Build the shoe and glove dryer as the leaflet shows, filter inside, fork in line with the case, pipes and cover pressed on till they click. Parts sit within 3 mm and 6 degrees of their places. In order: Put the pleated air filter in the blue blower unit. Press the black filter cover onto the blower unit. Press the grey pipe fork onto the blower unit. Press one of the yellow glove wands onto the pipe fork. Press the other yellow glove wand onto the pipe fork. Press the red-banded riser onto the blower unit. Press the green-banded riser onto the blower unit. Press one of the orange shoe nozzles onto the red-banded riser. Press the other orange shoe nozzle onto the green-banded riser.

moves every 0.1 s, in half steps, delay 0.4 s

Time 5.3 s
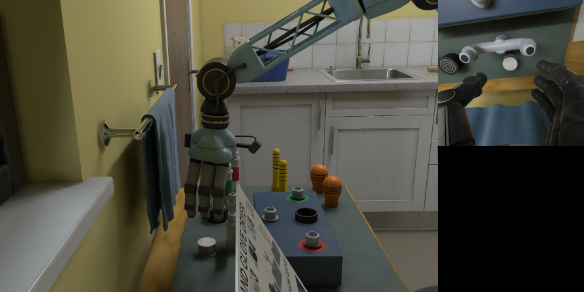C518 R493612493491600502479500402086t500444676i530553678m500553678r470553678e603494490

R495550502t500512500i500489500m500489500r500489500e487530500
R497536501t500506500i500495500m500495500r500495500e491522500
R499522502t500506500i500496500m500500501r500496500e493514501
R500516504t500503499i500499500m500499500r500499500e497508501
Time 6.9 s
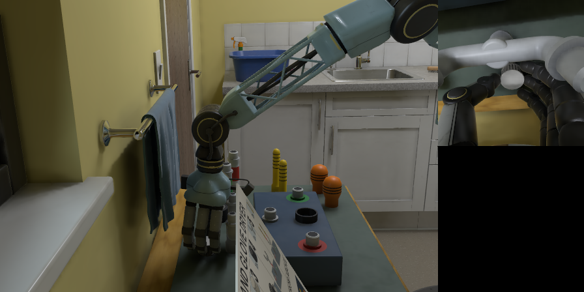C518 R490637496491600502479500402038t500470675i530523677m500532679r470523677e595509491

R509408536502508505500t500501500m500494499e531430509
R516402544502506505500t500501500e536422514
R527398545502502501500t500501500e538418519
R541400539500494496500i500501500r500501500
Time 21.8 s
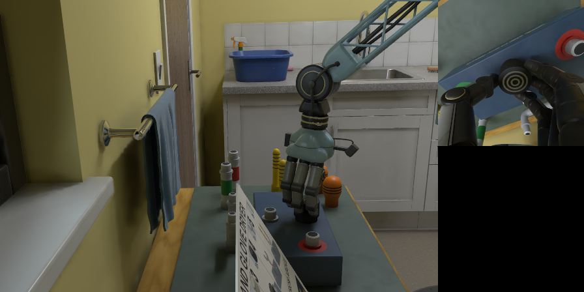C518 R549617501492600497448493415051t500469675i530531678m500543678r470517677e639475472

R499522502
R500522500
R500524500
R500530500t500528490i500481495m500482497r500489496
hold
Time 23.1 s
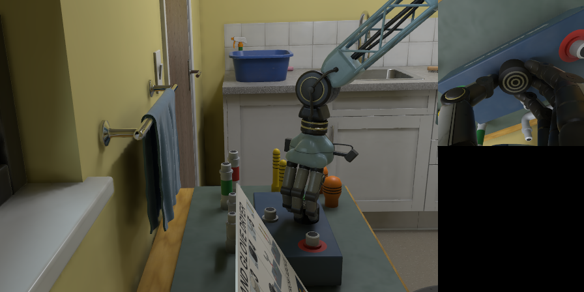C518 R549620501492600497448493415051t500469674i530532678m500543678r470517676e637476472

R500508500t500499500i500501500m500501500r500501500
hold
Rt500500501i500501500m500501500r500502500
Rt500499500i500501500m500501500
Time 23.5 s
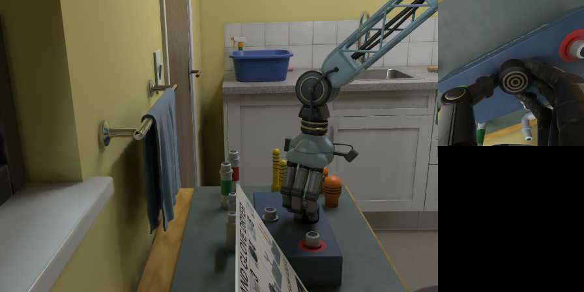C518 R549620501492600497448493415052t500469675i530532678m500544678r470517677e638476472

Rt500496500i500505500m500505500r500507501
Rt500490500i500509500m500508500r500517501
Rt500496500i500503500m500501500r500516501
R500492500t500496501i500501500m500502500r500518501
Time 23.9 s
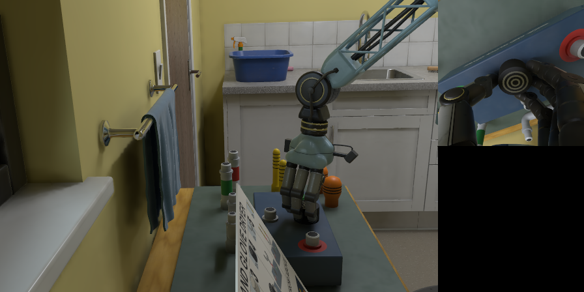C518 R549620501492600497448493415055t500466675i530534678m500545678r470518676e637477472

R502480501t500496501i500502500m500504500r500513501
R498468499499512497500t500492501i500506500m500508500r500511501
R495462497499528493500t500490500i500509500m500510500r500510500
R489468499495546488500t500488500i500511500m500511500r500510500e497506496
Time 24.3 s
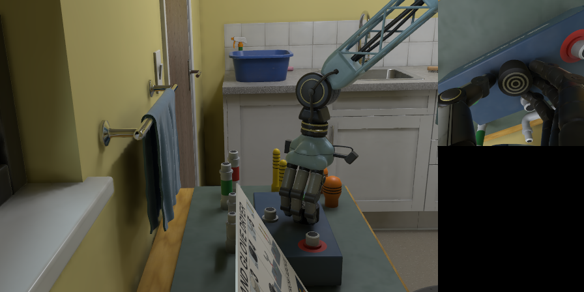C518 R549621501492600497448493415067t500460675i530540678m500550678r470531677e637477472

R491480500489558486500t500489500i500510500m500510500r500510500e480510504
R489490504485566486500t500492500i500507500m500506500e470510512
R491494504480566486500m500502500e468508515
R492496503478566487500m500499500e467502521
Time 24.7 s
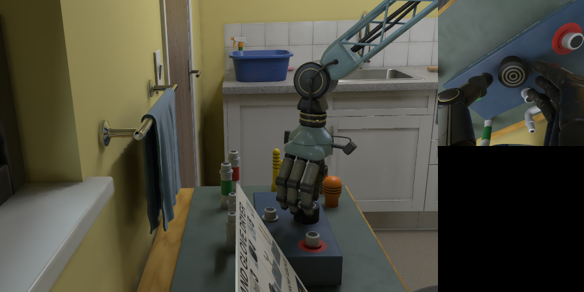C518 R548614501494600497438494422082t500453676i530546678m500558678r470547678e639476471

R493496505476564490500m500498500
R491498504477564493500m500497500
R491498504477562497500m500497500
R492498503476560499500m500497500
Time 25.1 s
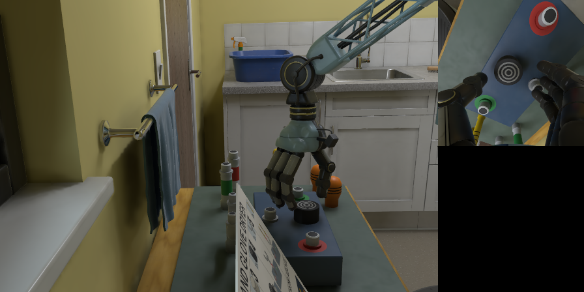C518 R547612501500599489412495452098t500444676i530554678m500565678r470554678e635478472

R489496504475558501500m500497500
R489496504476558504500m500497500
R487496503479558507500m500496500
R487496500479556510500
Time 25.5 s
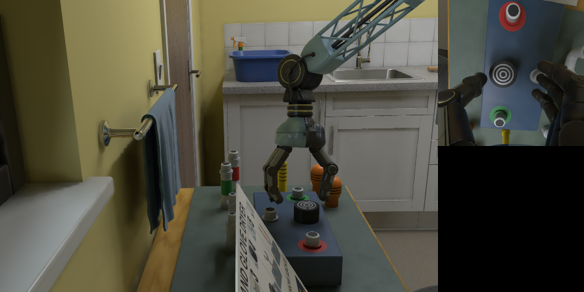C518 R545612501496596472400496502096t500443676i530554678m500562678r470555678e630476477

R485498499481554511500m500497500e514488503
R480498499483554512500m500497500e519492494
R481496497485554512500e523496485
R478496495486552515500e527500478
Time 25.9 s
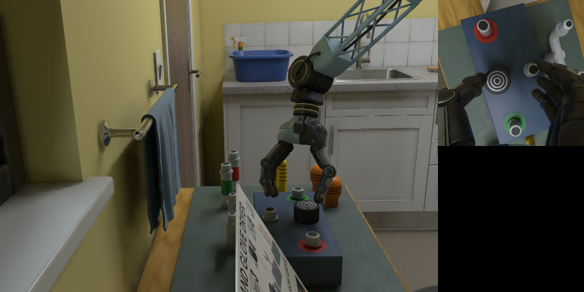C518 R542611501479590462409497542092t500443676i530555678m500559678r470555678e630472482

R476496495487550516500e531508469
R472498493489550517500e536516460
R469496491492550516500e535514462
R465496489492550516500e530508472
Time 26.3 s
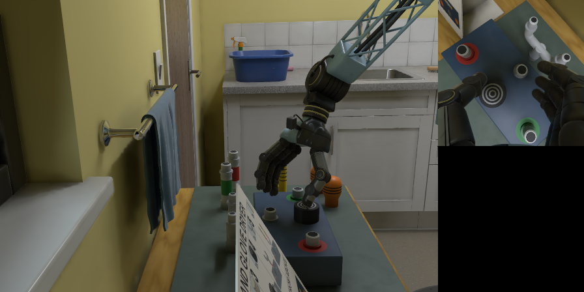C518 R538610501458583463432498573089t500443676i530555678m500556678r470555678e633470481

R459494488494550517500e524506479
R457496487496546516500e522512475
R456496485499542515500e522526464
R456498485500534513500e518536460
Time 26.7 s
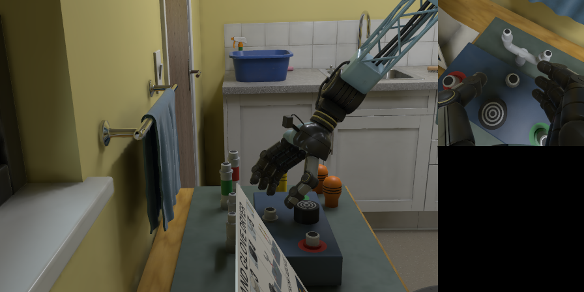C518 R531609500439576476461499592089t500443676i530555678m500555678r470555678e639471475

R460500486500528509500e514536462
R466500492501520507500e505530471
R474502494500512504500e502526479
R487502495e500518487
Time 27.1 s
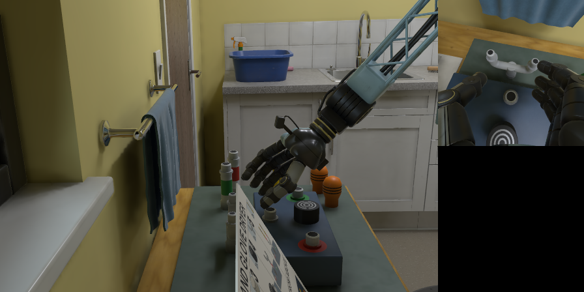C518 R522608498427568494492500600089t500443676i530555678m500555678r470555678e642473472

Re502510492
hold
hold
hold
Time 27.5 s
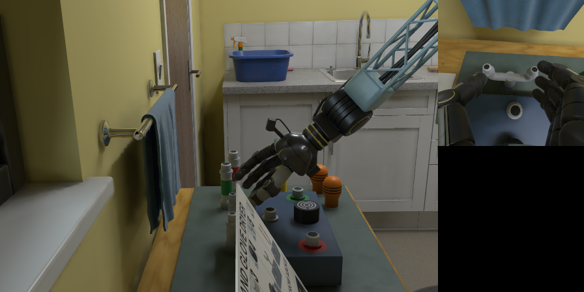C518 R517608497425566503504500600089t500443676i530555678m500555678r470555678e643478467

Rt500499500i500503500m500501500r500502500
Rt500491502i500517500m500508502r500513500
Rt500480503i500534498m500520502r500539497
Rt500472501i500551489m500529500r500552490
Rt500475499i500551480m500526498r500552480
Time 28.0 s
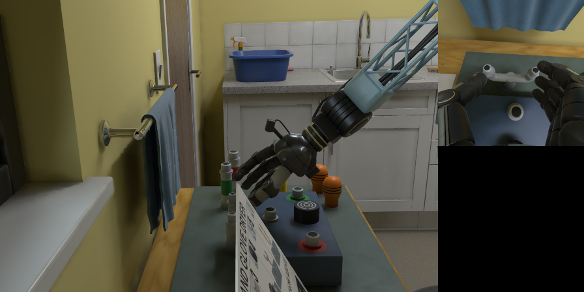C518 R516609497424565503504500600089t500443676i530555678m500555678r470555678e643480466

Ri500533483r500529484
Rt500492499i500517488r500516489
Rt500494499i500508494r500508493
Rt500496499m500501500
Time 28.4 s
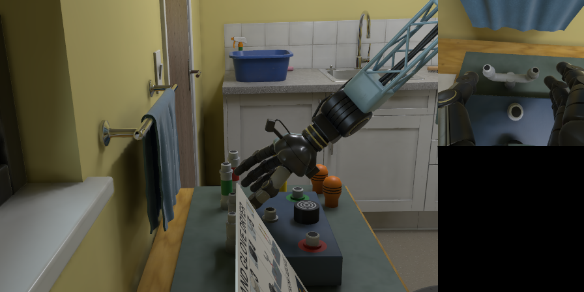C518 R516609497424565503504500600135t500421679i530598674m500580680r470600674e643480466

R495504502t500501499m500497500
R487512503t500504499m500495500
R478522504t500504499m500495500
R471526504t500503499m500496500
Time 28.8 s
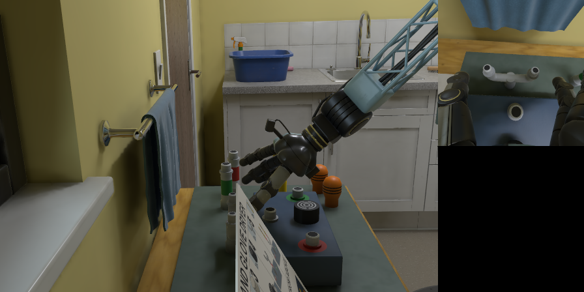C518 R516609497424565503504500600152t500408677i530624658m500590678r470623659e643480466

R470526503t500504500m500495500
R474524503t500504500
R479518501t500504500m500496500
R487512503t500503500m500496500
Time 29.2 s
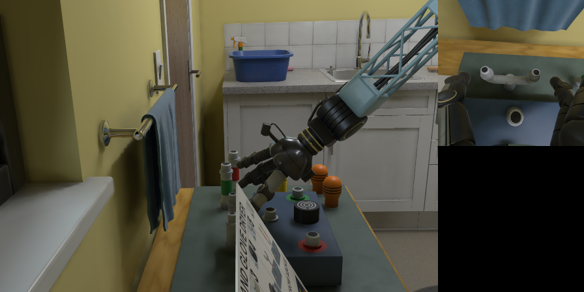C518 R513612497424565503504500600149t500412676i530625657m500585678r470624657e640482466

R493506501t500503500m500496500
Rt500503500m500496500
R498500499t500503500m500496500
Rt500503500m500496500
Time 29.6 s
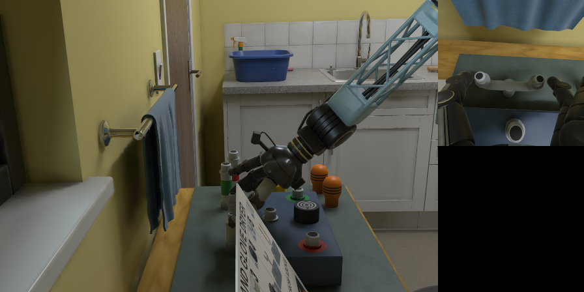C518 R508616498425566503504500600140t500417676i530625657m500580678r470624657e635486466

Rt500503500m500496500
Rt500503500m500496500
Rt500502500
Rt500515503i500497503m500476502r500497503
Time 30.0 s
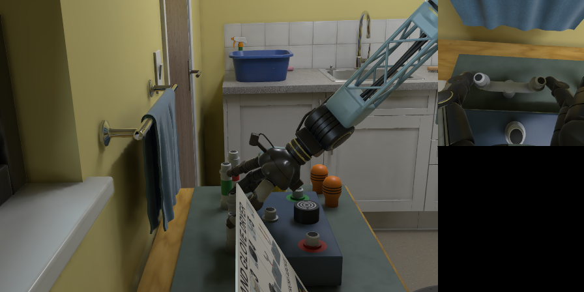C518 R507617498424565503504500600130t500421676i530625657m500574678r470624657e634487466

R502494501t500528503i500493506m500456499r500495505
R502486501t500535502i500492507m500447496r500492506
R500468500i500492506r500492506
R502450501500498500500t500537500i500492506m500447494r500492506
R510430503501496503500i500492506r500492505e530448520
R522416505501494507500i500492505r500492505e549446514
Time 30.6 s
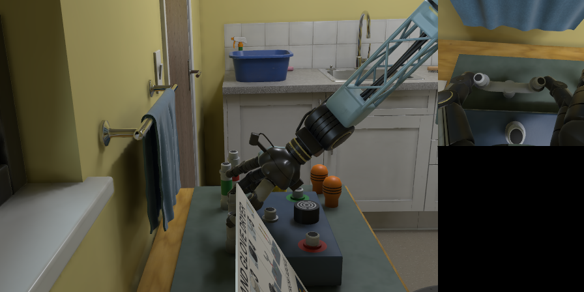C518 R507616498424565503504500600123t500423677i530621661m500569679r470621660e634487466

R544414502501494512500i500493505r500492505e572450500
R559418503500494513500r500492505e585456491
R569434506499498506500i500496502r500492504e583456495
R570454508501504498500i500501499r500492504e571452511
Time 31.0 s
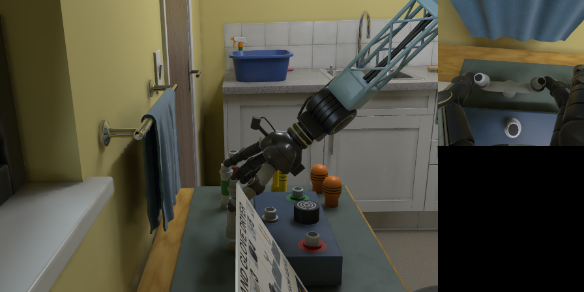C518 R508605498424565502502499600122t500424676i530612668m500570679r470611667e637479470

R560472510500508491500i500502499r500493504e552448526
R548484511499508488500i500498501r500495503
R529496508501506489500i500497502
R515506505i500499501r500498501
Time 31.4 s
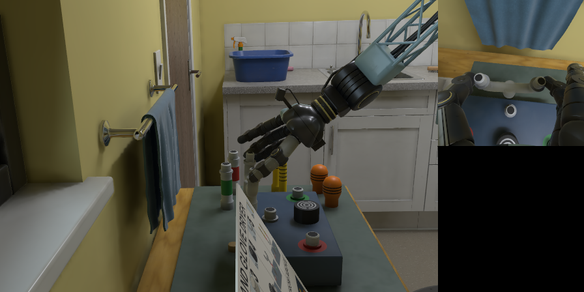C518 R520590499420560499499500600122t500424676i530604673m500570679r470601673e652469470

R504508502i500499500
R502504501499500497500i500500499
hold
Ri500497502
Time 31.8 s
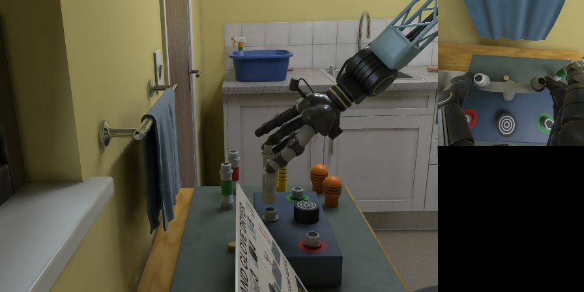C518 R529587501424565503503499600122t500425676i530604673m500570679r470596676e660460476

Ri500494503
hold
R500500500i500498501
R498506499i500497501
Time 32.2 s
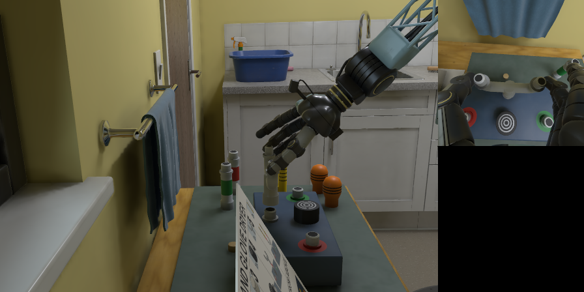C518 R529588501425566503504500600122t500425676i530604672m500570679r470595676e659459477

R497514496499502502500
R496518498
R500518500
R499516502
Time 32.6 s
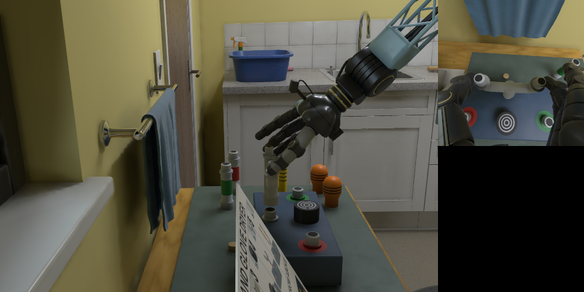C518 R529588501425566503504500600122t500425676i530598675m500570679r470595676e659459477

R502516501
R501512498
hold
hold
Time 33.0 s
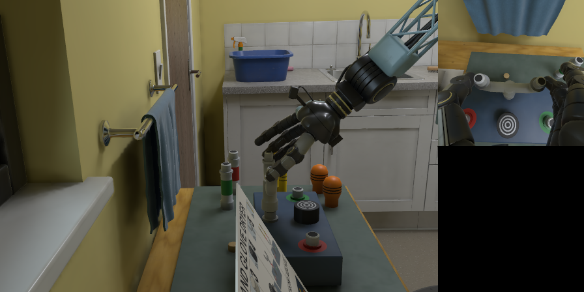C518 R529592500425566503504500600122t500425676i530595676m500570679r470595676e658462474

R499508502
R500518500
R500526500
R500524500
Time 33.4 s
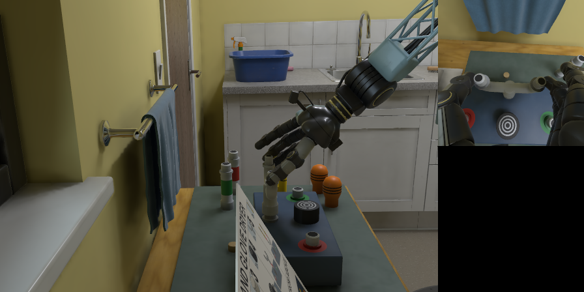C518 R529594500425566503504500600122t500425676i530595676m500570679r470595676e657464472

R499522502
R499528502
hold
R499526502
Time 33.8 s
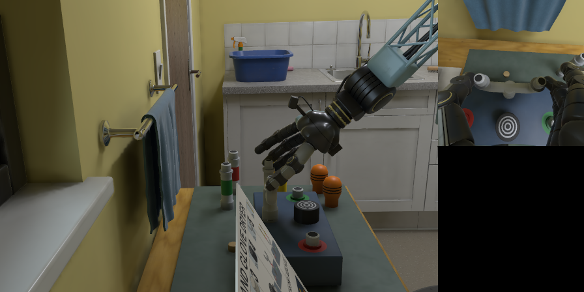C518 R529597500424565503504500600122t500425676i530595676m500570678r470595676e655467471

hold
hold
R499508502e497502501
R499494502
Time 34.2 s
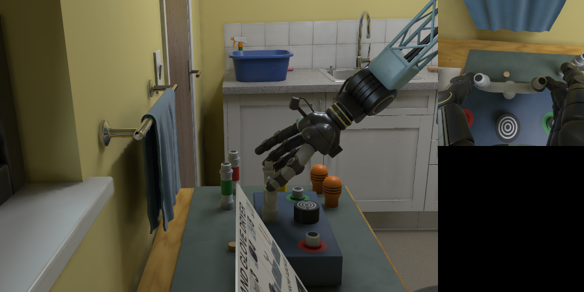C518 R529598500424565503504500600122t500425676i530595676m500570678r470595676e655468469

R499494502
R499494502
hold
hold
R500500500t500518502m500472501
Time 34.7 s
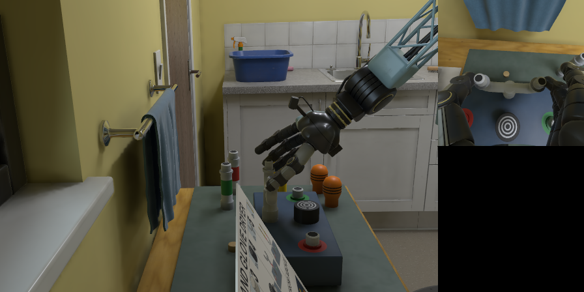C518 R529597500425566504504500600122t500425676i530595676m500570678r470595676e656468470

R500506500t500501500m500500501
Rt500499500m500501500
hold
R502504501t500499500m500499500
Rm500500501
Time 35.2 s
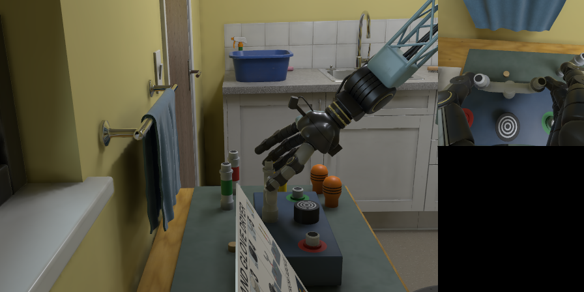C518 R529597500425566503504500600123t500424676i530595676m500571678r470595676e655467470

Rt500496501i500502499m500504501r500502499
Rt500490501i500515492m500511500r500515492
Rt500490501i500517491m500515499r500517491
Rt500492500i500516490m500510499r500516490
Rt500498500i500515489m500503500r500515489
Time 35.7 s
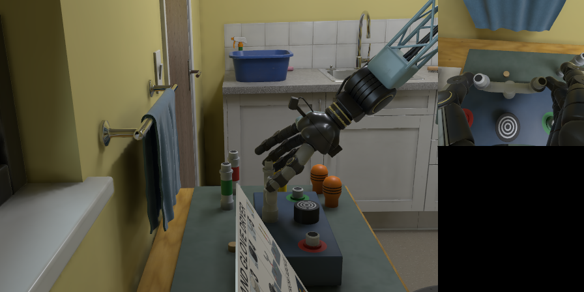C518 R529598500424565503504500600129t500422675i530595676m500573678r470595676e655468470

R504496502t500505500i500514489m500493501r500514489
R509492500t500509500i500510492m500490501
R519482507500498500500t500510500m500488500
R531470518501492498500t500509499m500489499
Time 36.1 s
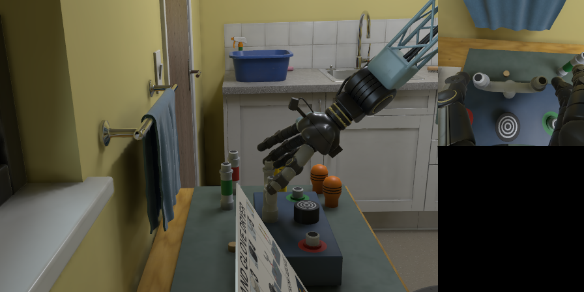C518 R529598500425566503504500600152t500411676i530613666m500588678r470612667e655468470

R536464545500482496500t500507499m500490499
R533466573500472496500t500506500m500490500e472420605
R526474591501468494500t500506500m500490500e455430612
R522484594499468493500t500508500m500489500e449446606
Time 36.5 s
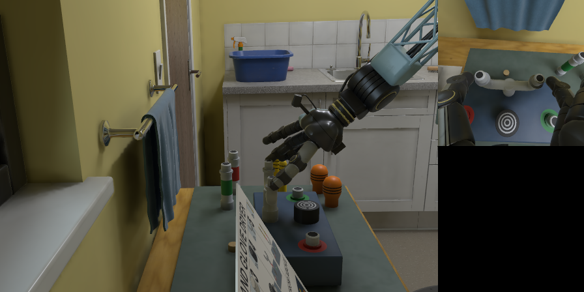C518 R531596500425566503504500600136t500419677i530624657m500578679r470624657e657466471

R519488595499472493500t500509500m500489500e445456605
R517496600499474493500t500509499m500489500e444468597
R516500602501476494500t500508499m500489500
R515508604500478496500t500508500m500488500
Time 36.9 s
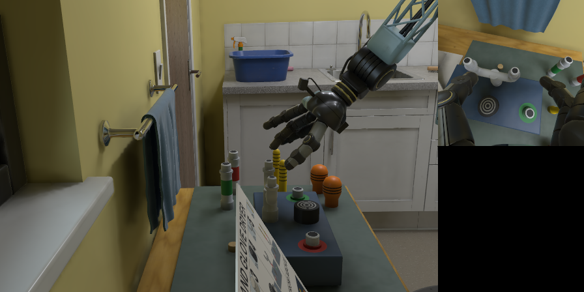C518 R538589515427568490485499599112t500427676i530625657m500563678r470624657e654452488

R515514608500480496500t500509500m500488500e431504566
R516520611500484496500t500510500m500488500e427518553
R517526609502490496500t500510500m500495500e426526545
R518530607501494498500t500509500m500495500e421534545
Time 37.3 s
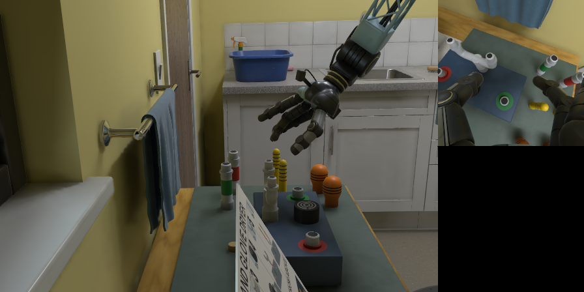C518 R542589534433570478468499595089t500437676i530625657m500550678r470624657e643446506

R519536606t500510500e417540545
R519540604497502501500t500511500e417548545
R520544598499504502500t500503500m500498500e418552548
R522544589498506504500t500509499i500496503m500484497r500497503e423552546
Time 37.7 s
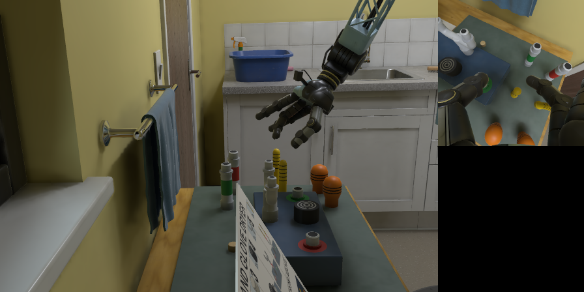C518 R545593555436572472459499591068t500447676i530625657m500539678r470624657e629448518

R520542580498508504500t500502500i500500499m500499500r500500499e430550545
R517538564498510504500t500505500i500501499m500503500e444548541
R513532549498508504500e454540533
R507524530498506504500r500503497
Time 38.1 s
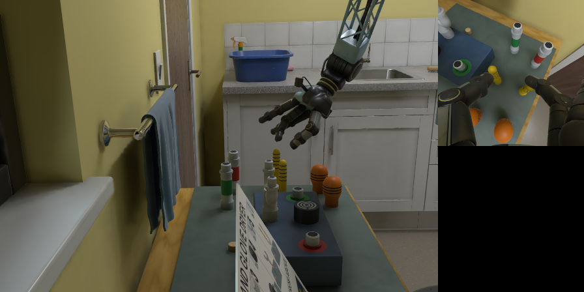C518 R549601576436571472459500591056t500456676i530625657m500535678r470625657e612458527

R502518519r500503497
Rr500503497
R499504502
Rr500503497
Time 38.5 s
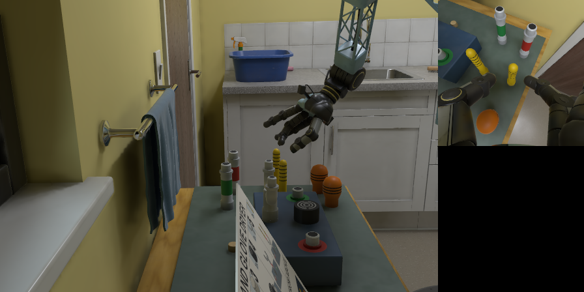C518 R552608588432569474465500594051t500461676i530625656m500535678r470620661e600467535

R500500500r500503497
Rr500503497
Rr500504497
Rt500501500r500508493
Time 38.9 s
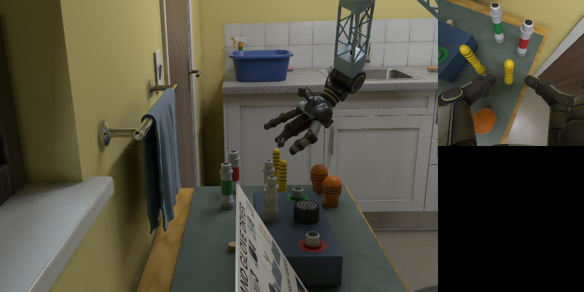C518 R552610589432568475466500594051t500461676i530625657m500536678r470618663e597470537

R492510494t500504500m500496500
R483520489t500505500
R472530484502500501500t500505500
R470534485t500505500m500496500
R471532486t500505500m500496500e480532481
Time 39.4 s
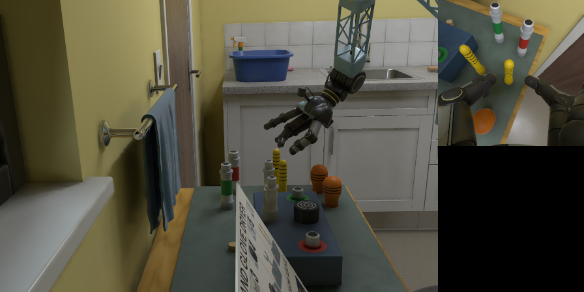C518 R552610590432568475466500594051t500461676i530625657m500536678r470619662e597470537

R476526490t500505500
R483518494t500505500m500496500
R490510497500502500500t500505500m500496500
R494504499t500504500
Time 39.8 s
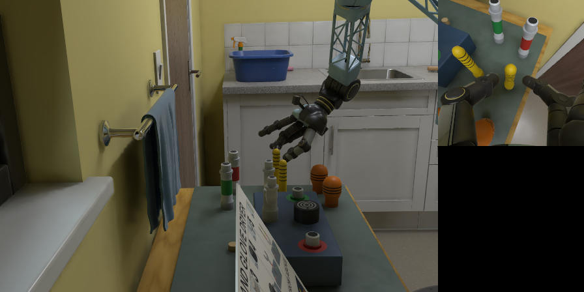C518 R547616587432568475465500594040t500467676i530625657m500531678r470621661e594474535

R496502498t500504500m500496500
Rt500504500m500496500
Rt500504500
Rt500504500m500496500
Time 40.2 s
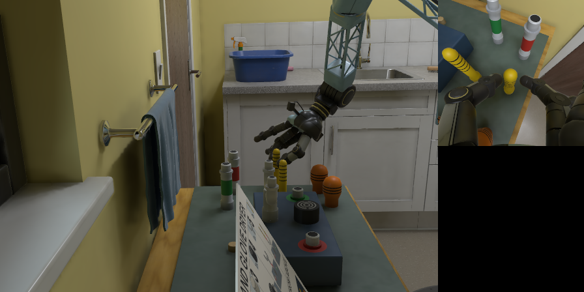C518 R544619586431568475466500594031t500472676i530625657m500527678r470621661e592479534

Rt500504500
Rt500504500m500496500
R500496500t500507497i500498502m500489496r500503497
R500490500t500517492i500493506m500472487r500499500
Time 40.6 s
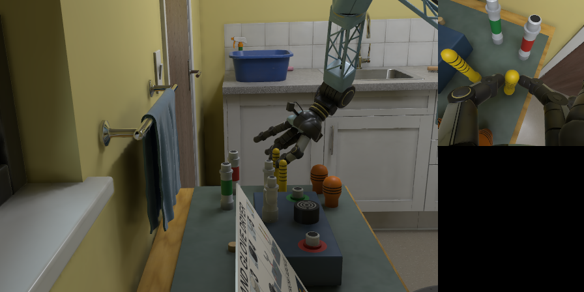C518 R543619585431568476466500594022t500477676i530625657m500522677r470621661e592479533

R499478497t500527486i500493506m500459477r500496503
R498462495i500492506m500459477r500494505e526466488
R491448482499506502500t500526487i500492506m500459477r500495504
R475446456498514508500i500492506r500496503
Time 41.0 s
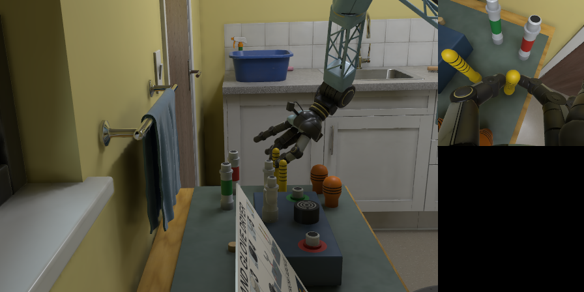C518 R543619585431569476466500594017t500480675i530624658m500520678r470620661e592479533

R461450431496522512500i500492505
R453452416498526513500i500492505r500497502e567460420
R449452410498528513500i500492505e573466409
R448452407498528513500i500492505e577466418
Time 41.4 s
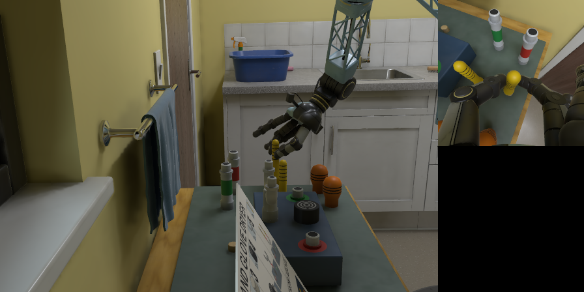C518 R542611583430568477469500595014t500482674i530614665m500519677r470612668e597472531

R448454407499528511500i500492505r500499500e577460445
R450450408502526510500e577452467
R454448405501524507500r500497502e575456475
R458448401500520504500i500499500m500458477r500494503e575468462
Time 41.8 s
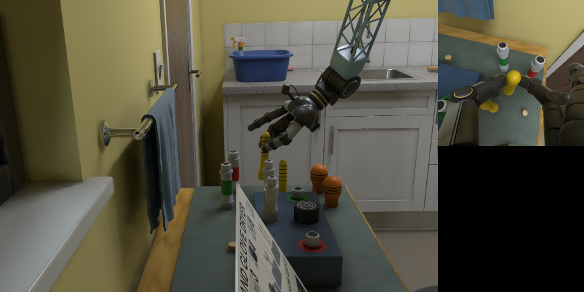C518 R532601567422561489486500599014t500482674i530605671m500519677r470608670e610463518

R464448399499516502500e573476458
R473446399501510498500t500525488r500497502
R481444401502504496500i500498501r500496502
R490444399501496494500
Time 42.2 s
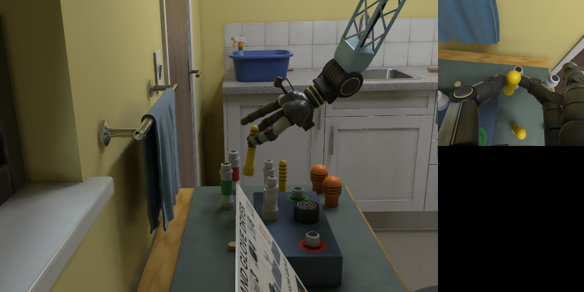C518 R522591549418557502503500600014t500482674i530598675m500519677r470607671e625454510

R500446397499490493500i500497501r500499500
R510448400500484491500r500499500
R519452400501478489500r500498501
R528460400501472489500e538460548
